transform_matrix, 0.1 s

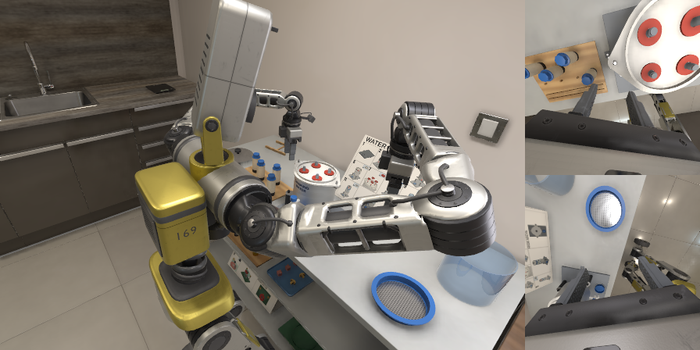R 398 -254 353, 0 0 -100, -87 -50 0, 88. L 464 214 248, 0 0 -100, -37 -93 0, 52. Base. Camera -202 -550 767, 49 69 -53, 83 -56 3
right matrix: 0.497 -0.868 0.002 0.398 -0.868 -0.497 0.000 -0.254 0.001 -0.001 -1.000 0.353; gripper: 0.088
left matrix: 0.929 -0.369 -0.001 0.464 -0.369 -0.929 -0.003 0.214 0.000 0.003 -1.000 0.248; gripper: 0.052
base: 0.000 0.000 0.000

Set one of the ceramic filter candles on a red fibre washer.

right matrix: 0.497 -0.868 0.002 0.398 -0.868 -0.497 -0.001 -0.255 0.001 -0.002 -1.000 0.353
left matrix: 0.998 -0.064 -0.001 0.454 -0.064 -0.998 0.005 0.266 -0.001 -0.005 -1.000 0.219
